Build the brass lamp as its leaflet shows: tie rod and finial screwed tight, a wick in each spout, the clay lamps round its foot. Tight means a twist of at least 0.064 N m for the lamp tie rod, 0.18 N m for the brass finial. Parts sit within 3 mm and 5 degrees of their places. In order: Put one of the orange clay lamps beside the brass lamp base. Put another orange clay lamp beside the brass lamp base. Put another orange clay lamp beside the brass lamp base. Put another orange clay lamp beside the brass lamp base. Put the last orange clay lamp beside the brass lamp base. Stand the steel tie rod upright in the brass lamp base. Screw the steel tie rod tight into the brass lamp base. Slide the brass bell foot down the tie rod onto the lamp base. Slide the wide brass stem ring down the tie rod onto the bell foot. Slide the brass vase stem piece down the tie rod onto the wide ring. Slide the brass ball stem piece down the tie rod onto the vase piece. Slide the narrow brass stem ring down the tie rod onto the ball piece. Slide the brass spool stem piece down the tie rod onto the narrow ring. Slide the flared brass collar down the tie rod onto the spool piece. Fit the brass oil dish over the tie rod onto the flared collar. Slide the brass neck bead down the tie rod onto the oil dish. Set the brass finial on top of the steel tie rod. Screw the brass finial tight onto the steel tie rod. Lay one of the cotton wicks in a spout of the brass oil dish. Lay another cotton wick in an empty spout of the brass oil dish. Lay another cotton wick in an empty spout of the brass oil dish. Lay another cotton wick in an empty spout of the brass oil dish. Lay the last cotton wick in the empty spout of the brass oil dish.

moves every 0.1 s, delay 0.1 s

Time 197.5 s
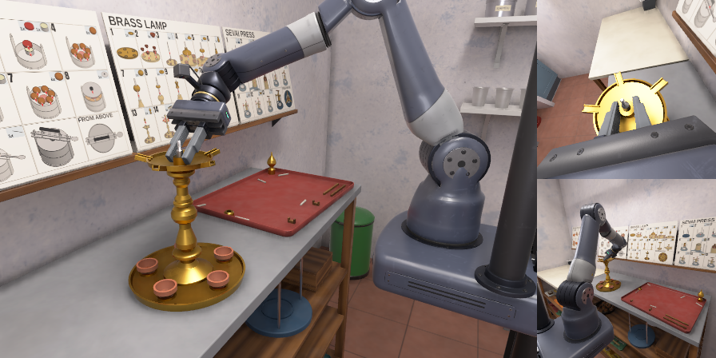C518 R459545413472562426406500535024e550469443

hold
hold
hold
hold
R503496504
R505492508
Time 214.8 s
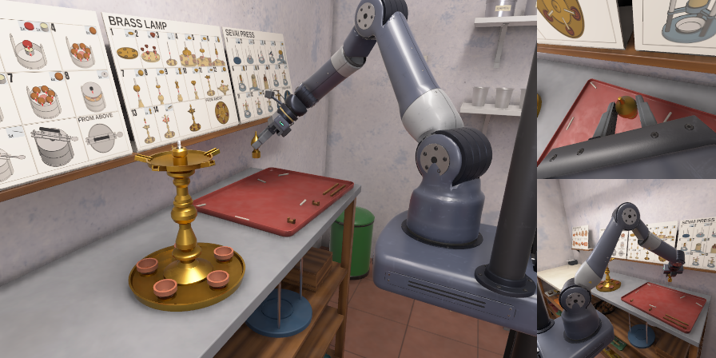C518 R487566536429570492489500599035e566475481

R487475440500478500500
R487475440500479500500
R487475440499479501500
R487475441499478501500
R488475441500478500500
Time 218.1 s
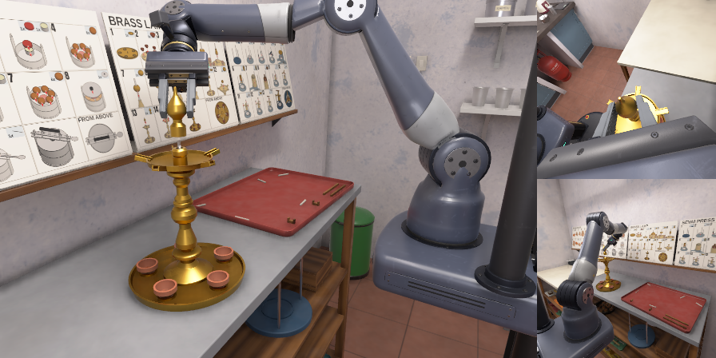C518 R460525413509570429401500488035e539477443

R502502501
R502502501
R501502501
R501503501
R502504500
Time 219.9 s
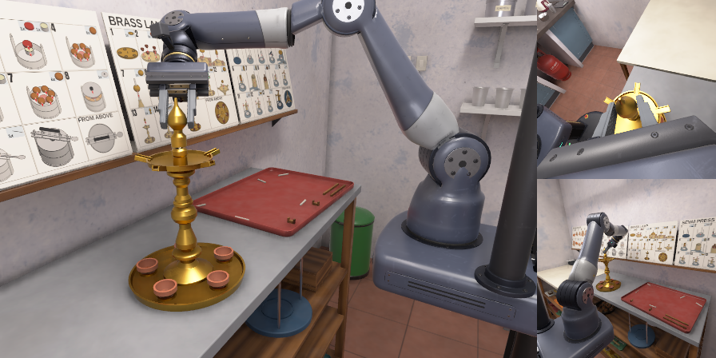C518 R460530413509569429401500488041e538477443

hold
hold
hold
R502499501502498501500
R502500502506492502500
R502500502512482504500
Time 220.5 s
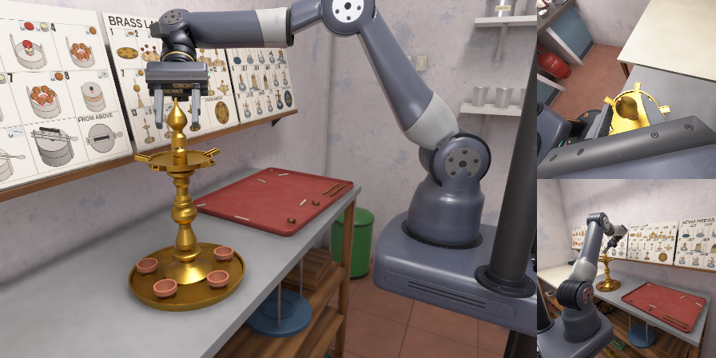C518 R460530413511571431401500485052e538477443

R502501502519471507500
R503501502524462511500
R502502502525456516500
R501501502522453520500
R501500503518451523500
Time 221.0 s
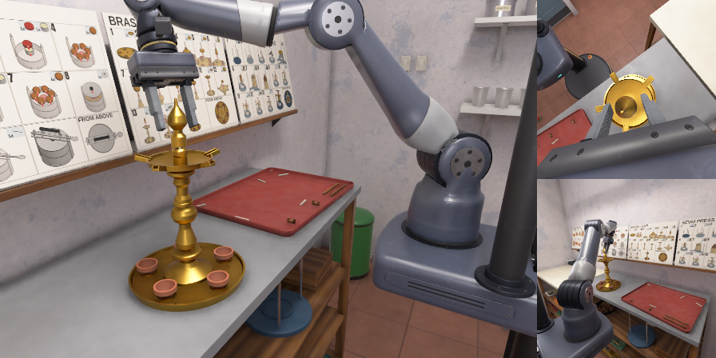C518 R460531414524594476431499428052e531484434

R501500503512452522500
R501500502506457517500
R500500501502465511500
R500499501501475505500
R501499501500485501500
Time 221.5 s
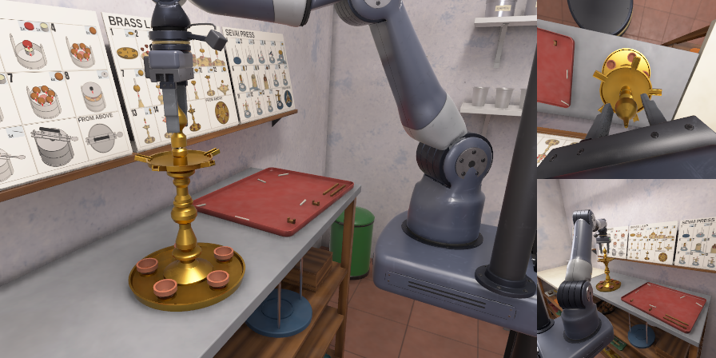C518 R460531415500600500507500400052e544473427

R501499500500494500500
hold
hold
hold
R502499501500500500494
hold
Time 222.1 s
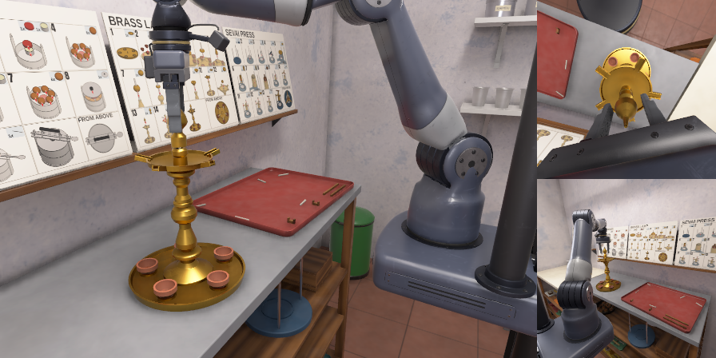C518 R460531415500600500512500401052e544473427

hold
hold
R501499500500500501462
hold
hold
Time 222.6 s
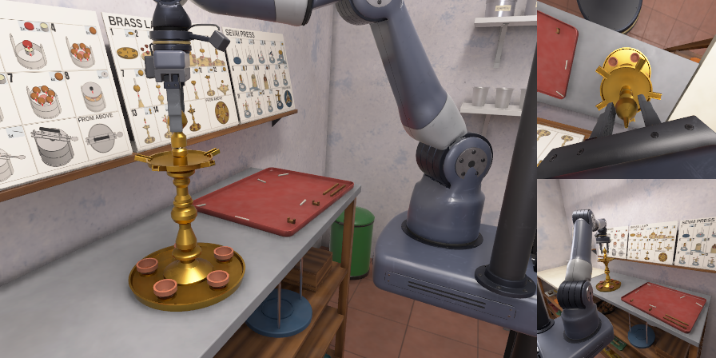C518 R460531415500600500512500401035e544473427

hold
R501499500500511500500
R501499501499533500500
R501499501499548500500
R502499500499554500500
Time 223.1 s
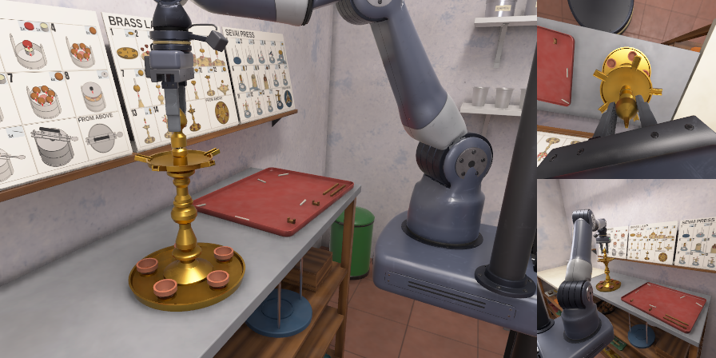C518 R460531415500600500480500402035e544473427

R502499500499555500500
R501499500499555500500
R501499500499555500500
R501499501499555501500
R501499501499555501500
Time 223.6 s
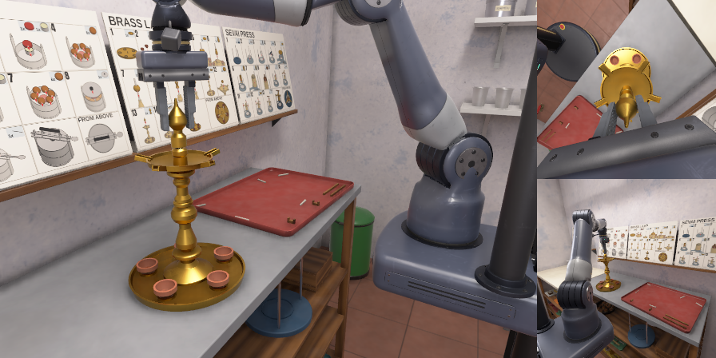C518 R460531415501600500406501467035e544473427

R501499500500556501500
R501499500500555501500
R501499501500555501500
R501499501500555501500
R502499501500554501500
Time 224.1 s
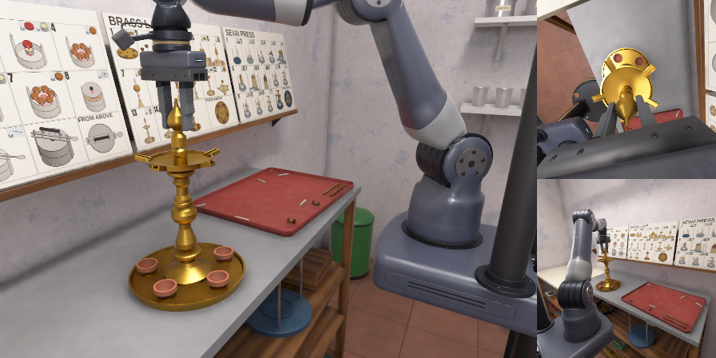C518 R460531415500600500424500565035e544473427

R502499501500544500500
R501499500500522500500
R502499500500506500500
hold
hold
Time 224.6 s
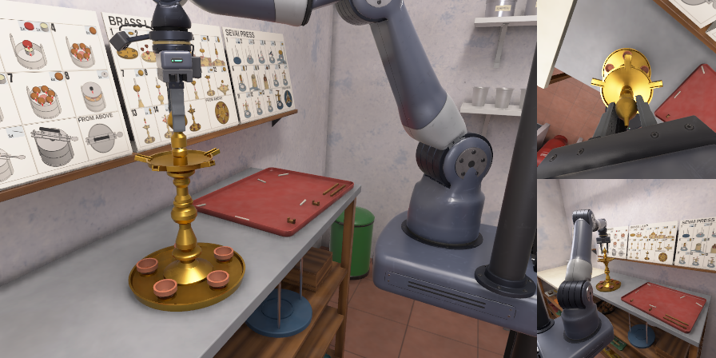C518 R460532415500600500466500594035e544473427

R502499501500500500514
R502499501500500500511
hold
R501499500
R501500500500489500500
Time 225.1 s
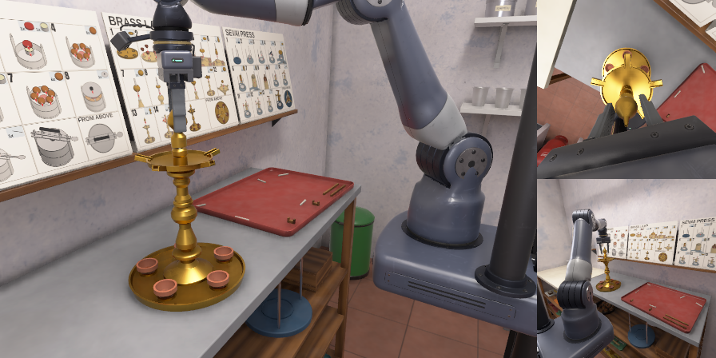C518 R460531415500600500466500594046e544473428

R501500500500467500500
R501499501500451500500
R501499501500446501500
R501499501500445501500
R501499500500445500500
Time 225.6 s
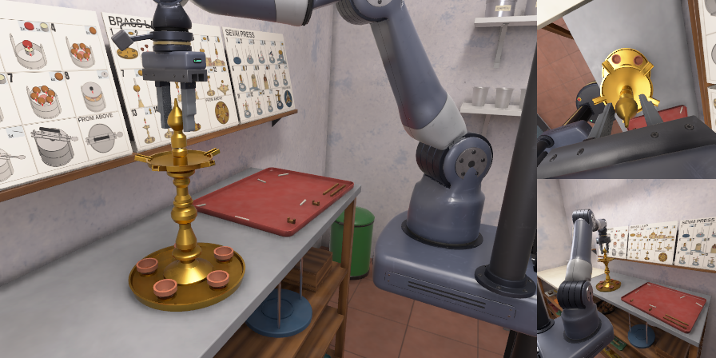C518 R460532415500600500411500546046e544473428

R501499500501445500500
R501499500501446500500
R502499501500445500500
R501499501500444500500
R501499501500445500500
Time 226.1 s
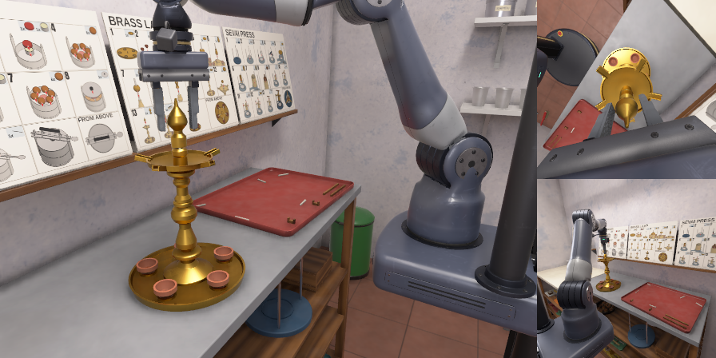C518 R460532415500600500416500446046e544473427

R501499500500446500500
R501500500500446500500
R502499501501445500500
R502499501501445500500
R501499500500445500500
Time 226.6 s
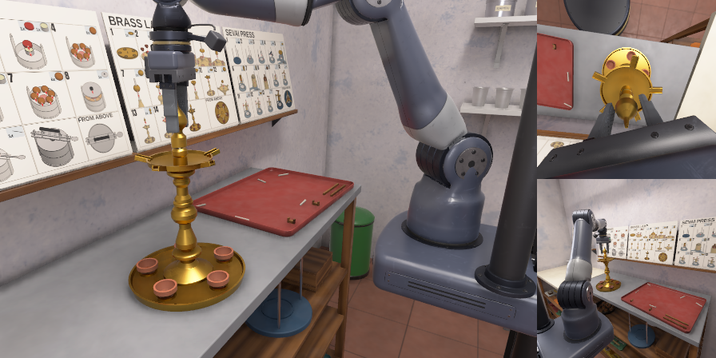C518 R460531415500600500503500400046e544473427

R501500500500445500500
R501499501500445500500
R501499501500446500500
R501499501500446501500
R502499500500445501500
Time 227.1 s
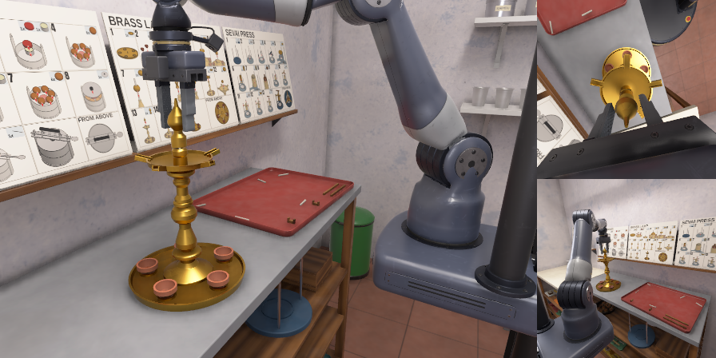C518 R460532415500600500588500453046e544473427

R502499500501446500500
R501499500501446500500
R501499501500446500500
R501499501500445500500
R501499501500444500500
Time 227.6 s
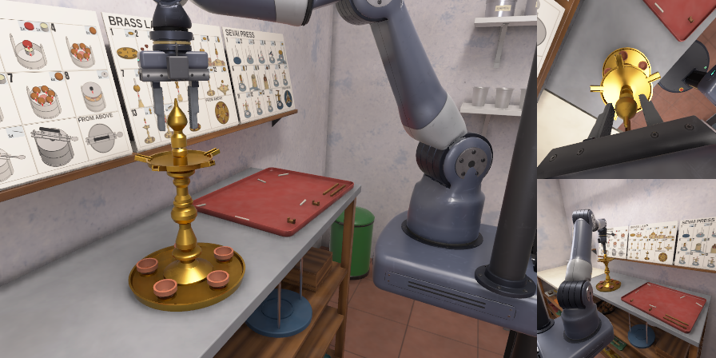C518 R460531415500600500586500551046e544473427

R501500500500444500500
R501500501500446501500
R501499501500456501462
R502498500500478500500
R502499500
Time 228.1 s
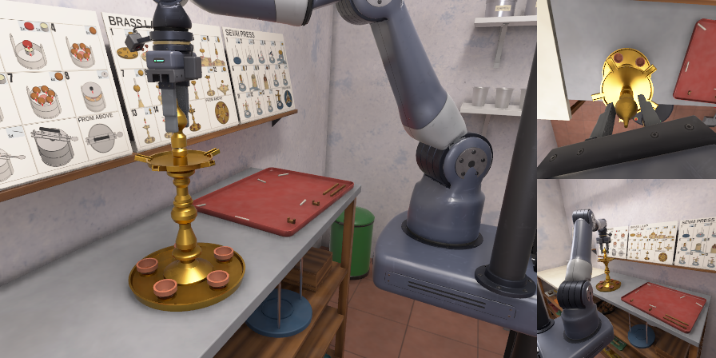C518 R460531415500600500512500599037e544473428

hold
hold
hold
R501500500500511500500
R501500500500535500500
R501500501500552500500
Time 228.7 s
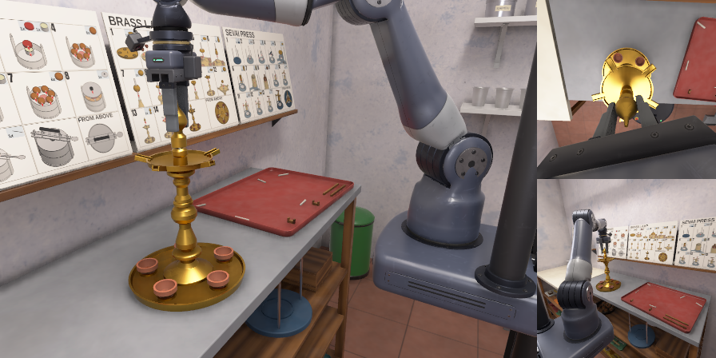C518 R460531415500600500523500597035e544473427

R501500501500559500500
R501500501500559500500
R501500500500558500500
R502500500500559500500
R502500501499560500500
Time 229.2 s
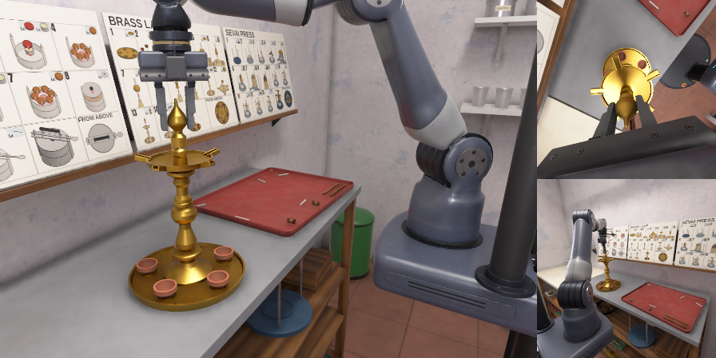C518 R460532415500600500597500524035e544473427

R501500501499560500500
R501500501500560500500
R502500501500559500500
R502500501499559500500
R501500500499558500500
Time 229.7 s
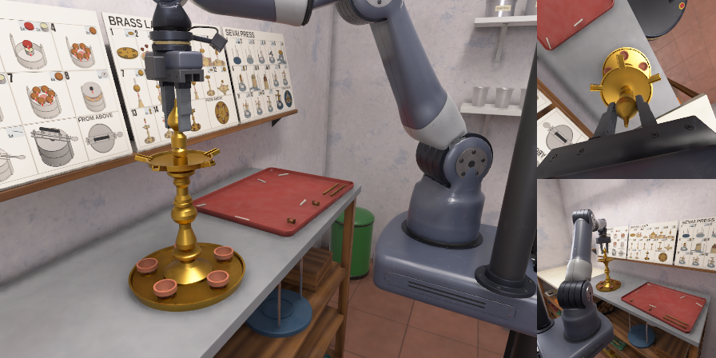C518 R460532415500600500555500416035e544473427

R502500500500560500500
R502500500499559500500
R502500501499560500500
R502500500499560500500
R501500500499560500500
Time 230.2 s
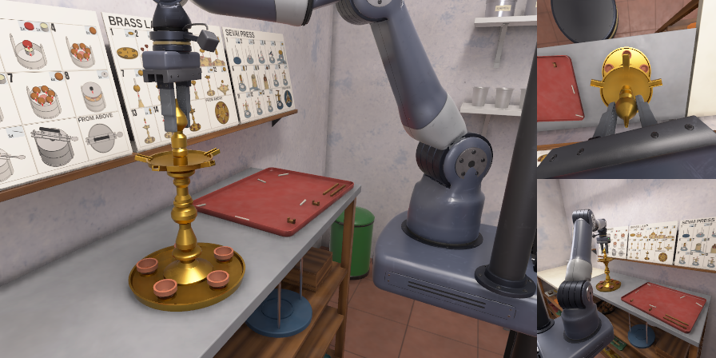C518 R460532415500600501458501409035e544473427

R501500500499559500500
R502500500499559501500
R502500500499559501500
R501500500499559501500
R501500500499559501500
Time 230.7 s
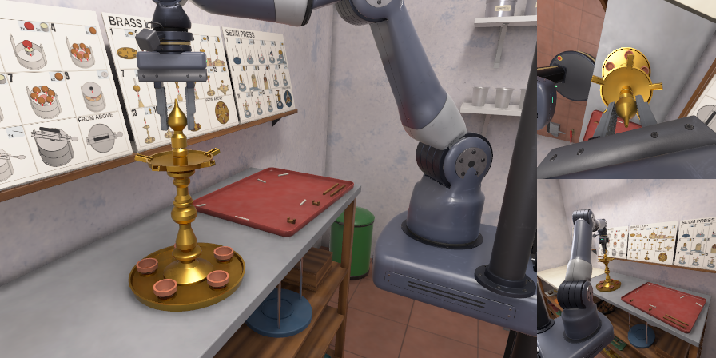C518 R460532415501600500401500511035e544473427

R501500500499558501500
R501500500500559501500
R501500500500559500500
R501500500500549500500
R501500500500525501500
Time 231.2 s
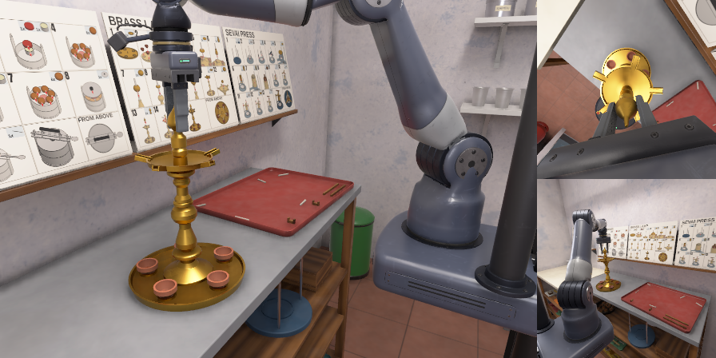C518 R460532415500600500454500589035e544473427

hold
hold
R501499501500499500514
R501499501500499500511
hold
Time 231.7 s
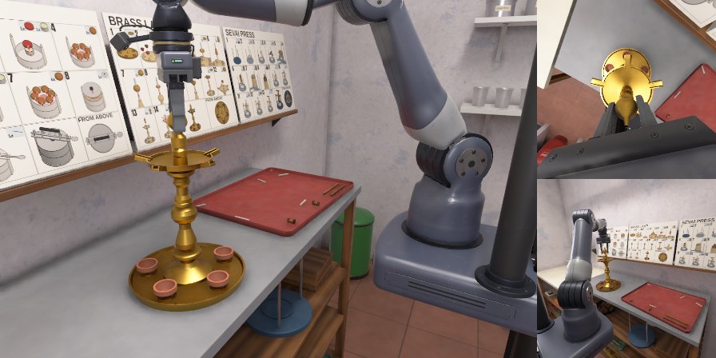C518 R460532415500600500465500594044e544473427

R502499500
R502499500500498500500
R501499501500479500500
R501499501500457500500
R501499501500448500500
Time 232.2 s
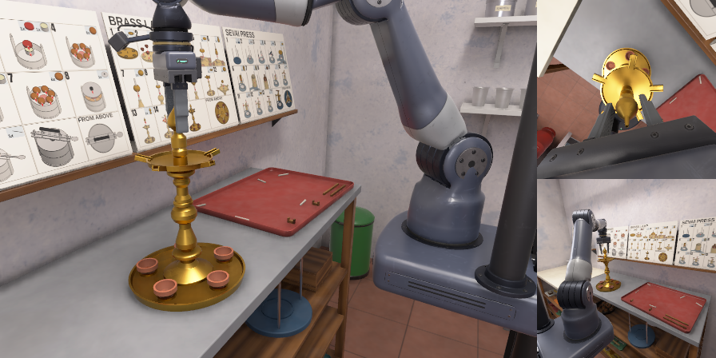C518 R460532415500600500445500583046e544473427

R501499500500446501500
R501500500500446501500
R502499501500446500500
R502499501501445500500
R501499501501445500500
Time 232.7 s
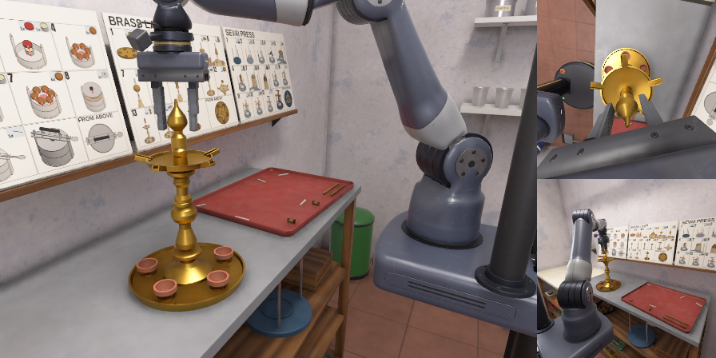C518 R460532415500600500400500496046e544473428

R501499500500445500500
R501500500500444500500
R501499501500444500500
R501499501500445500500
R501499501500446500500
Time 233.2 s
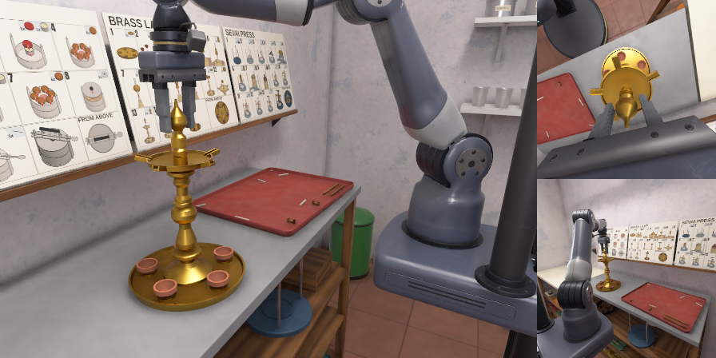C518 R460532415500600500453500412046e544473427

R502499500501445500500
R502499500501445500500
R501499500500446500500
R501500501500445500500
R501500501500445501500
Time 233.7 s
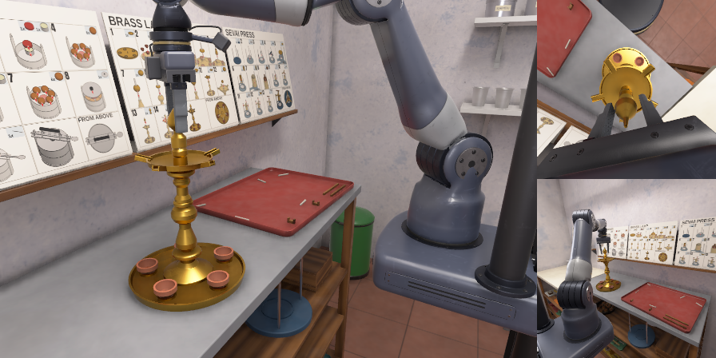C518 R460532415500600500553500415046e544473427

R501499501500445501500
R501499501501445500500
R501499500501444500500
R501499500500445500500
R502499501500445500500
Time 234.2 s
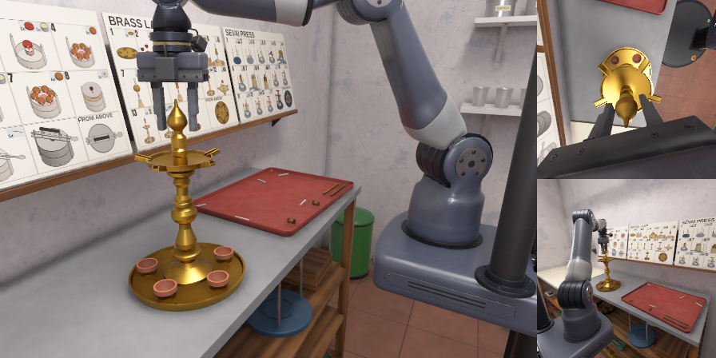C518 R460532415500600500600500503046e544473427

R502499501500446500500
R501499500500446500500
R501499500500445501500
R501499500500445501500
R501499501501447500462
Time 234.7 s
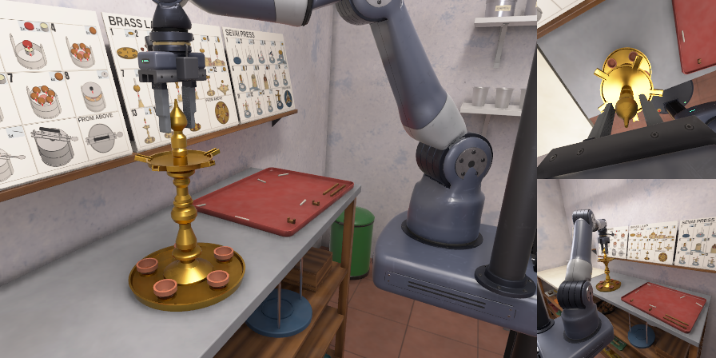C518 R460532415500600500548500588046e544473428

R501500501501466500500
hold
hold
R501499500500503500500
R501499500499522500500
